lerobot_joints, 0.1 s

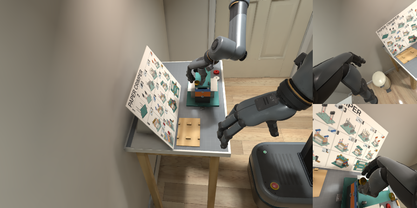R joints 78 38 -94 101 46 -86 123, 589 -40 948, 0 0 -100, 84 -55 1, 30, tips 17 23 124, 26 70 125, 6 71 124, -13 41 67. L joints -26 87 38 105 -92 67 -172, 478 426 1159, 0 0 -100, -100 -1 0, 96, tips 17 13 122, 29 -106 123, 6 -107 125, -18 -107 121. Torso joints 728. Base. Camera 604 778 1609, 17 -70 -69, -99 -10 -14
{"right_j1.pos": 77.8, "right_j2.pos": 37.5, "right_j3.pos": -94.4, "right_j4.pos": 101.5, "right_j5.pos": 45.9, "right_j6.pos": -85.6, "right_j7.pos": 123.1, "right_grip.pos": 32, "right_thumb_x.pos": 16.6, "right_thumb_y.pos": 23.1, "right_thumb_z.pos": 123.8, "right_index_x.pos": 25.6, "right_index_y.pos": 69.7, "right_index_z.pos": 124.8, "right_middle_x.pos": 5.6, "right_middle_y.pos": 70.6, "right_middle_z.pos": 124.4, "right_ring_x.pos": -13.1, "right_ring_y.pos": 40.5, "right_ring_z.pos": 66.7, "left_j1.pos": -25.7, "left_j2.pos": 87.5, "left_j3.pos": 38.3, "left_j4.pos": 104.7, "left_j5.pos": -91.6, "left_j6.pos": 66.9, "left_j7.pos": -172.2, "left_grip.pos": 100, "left_thumb_x.pos": 16.9, "left_thumb_y.pos": 12.7, "left_thumb_z.pos": 122.0, "left_index_x.pos": 29.1, "left_index_y.pos": -106.0, "left_index_z.pos": 123.5, "left_middle_x.pos": 5.6, "left_middle_y.pos": -106.9, "left_middle_z.pos": 124.6, "left_ring_x.pos": -18.0, "left_ring_y.pos": -107.0, "left_ring_z.pos": 121.0, "t1.pos": 727.8, "forward.pos": 0.0, "left.pos": 0.0, "turn_left.pos": 0.0}

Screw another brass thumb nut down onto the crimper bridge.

{"right_j1.pos": 78.8, "right_j2.pos": 46.6, "right_j3.pos": -98.5, "right_j4.pos": 108.3, "right_j5.pos": 38.2, "right_j6.pos": -67.0, "right_j7.pos": 105.7, "right_grip.pos": 32, "right_thumb_x.pos": 16.7, "right_thumb_y.pos": 23.2, "right_thumb_z.pos": 123.8, "right_index_x.pos": 25.2, "right_index_y.pos": 69.5, "right_index_z.pos": 124.8, "right_middle_x.pos": 5.6, "right_middle_y.pos": 71.4, "right_middle_z.pos": 124.4, "right_ring_x.pos": -13.2, "right_ring_y.pos": 40.6, "right_ring_z.pos": 66.9, "left_j1.pos": -25.6, "left_j2.pos": 87.6, "left_j3.pos": 38.6, "left_j4.pos": 104.7, "left_j5.pos": -91.5, "left_j6.pos": 67.2, "left_j7.pos": -172.2, "left_grip.pos": 100, "left_thumb_x.pos": 16.8, "left_thumb_y.pos": 12.7, "left_thumb_z.pos": 122.0, "left_index_x.pos": 29.1, "left_index_y.pos": -106.0, "left_index_z.pos": 123.5, "left_middle_x.pos": 5.6, "left_middle_y.pos": -106.9, "left_middle_z.pos": 124.6, "left_ring_x.pos": -18.0, "left_ring_y.pos": -107.0, "left_ring_z.pos": 121.0, "t1.pos": 725.4, "forward.pos": 0.0, "left.pos": 0.0, "turn_left.pos": 0.0}
